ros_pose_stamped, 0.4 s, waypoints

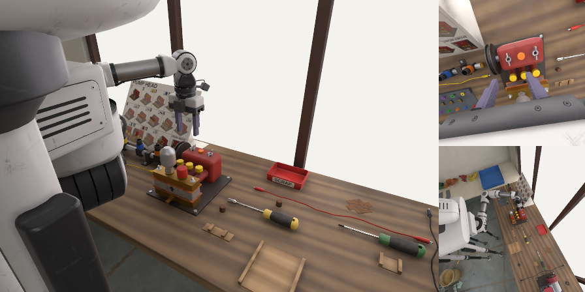R 704 147 199, 0 0 -100, -3 -100 0, 58. Base. Camera 51 -349 567, 77 44 -47, 49 -87 0
pose: {position: {x: 0.7040, y: 0.1469, z: 0.1987}, orientation: {x: -1.000, y: 0.016, z: 0.002, w: 0.001}}
gripper: {position: 0.0579}
base: {forward: 0.0000, left: 0.0000, turn_left: 0.000}

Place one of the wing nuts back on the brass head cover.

pose: {position: {x: 0.7436, y: 0.1501, z: 0.1459}, orientation: {x: -1.000, y: 0.016, z: -0.001, w: 0.002}}
base: {forward: -0.0001, left: 0.0000, turn_left: 0.000}
